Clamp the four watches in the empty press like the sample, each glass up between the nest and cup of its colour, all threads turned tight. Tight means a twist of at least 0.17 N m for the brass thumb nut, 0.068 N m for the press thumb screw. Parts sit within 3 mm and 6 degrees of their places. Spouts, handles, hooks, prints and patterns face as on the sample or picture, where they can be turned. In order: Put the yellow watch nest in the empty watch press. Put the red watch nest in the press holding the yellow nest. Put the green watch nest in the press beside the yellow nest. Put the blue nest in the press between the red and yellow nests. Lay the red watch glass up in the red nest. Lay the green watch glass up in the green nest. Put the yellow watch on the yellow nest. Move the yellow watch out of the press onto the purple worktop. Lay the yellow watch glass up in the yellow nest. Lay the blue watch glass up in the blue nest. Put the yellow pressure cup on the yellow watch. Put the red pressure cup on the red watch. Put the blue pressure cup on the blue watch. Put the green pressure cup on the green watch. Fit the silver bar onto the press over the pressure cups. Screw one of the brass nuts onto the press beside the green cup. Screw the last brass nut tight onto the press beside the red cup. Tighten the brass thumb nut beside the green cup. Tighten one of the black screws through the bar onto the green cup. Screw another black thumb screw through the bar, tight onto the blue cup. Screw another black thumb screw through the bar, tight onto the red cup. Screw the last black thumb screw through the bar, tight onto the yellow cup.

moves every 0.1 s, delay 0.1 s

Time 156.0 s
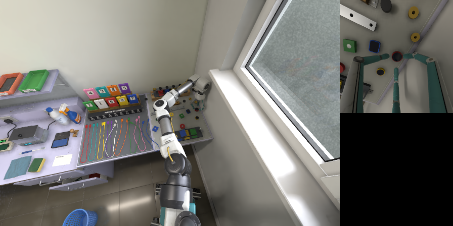C556 R562737425503600501598496519048t500469700i526515699m474515699e486669372 E416556

R501500499
hold
hold
hold
R501504499
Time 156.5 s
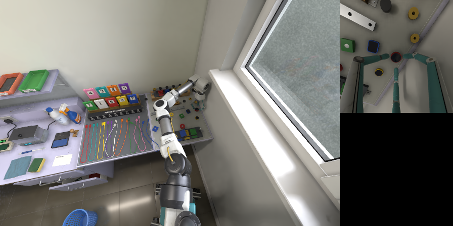C556 R562737425504600501598496520048t500469700i526515699m474515699e486669372 E416556

R501510499
R501515499
R501516499
R501514498
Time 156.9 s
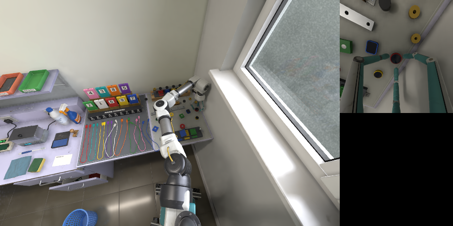C556 R562741426504600501598496520048t500469700i526515699m474515699e486670372 E416556

R501510498
R500506499
hold
R500500499
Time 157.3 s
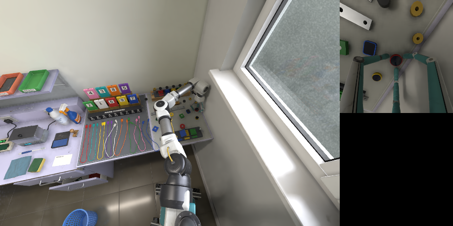C556 R562744426504600501598496520048t500469700i526515699m474515699e486671372 E416556

Rt500503500i498499500m502499500
Rt500505500i496497500m504498500
Rt500505500
Rt500505500i496498500m504498500
Rt500505500i496498500m504498500
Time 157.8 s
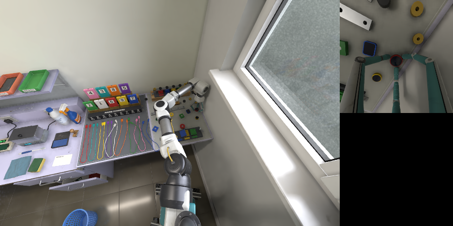C556 R562744426504600501598496520039t500474700i522513699m477513699e486671372 E416556

Rt500505500i496498500
Rt500502499i498499499m502499499
Rt500505498i493496498m507496498
Rt500508497i489493496m511493496
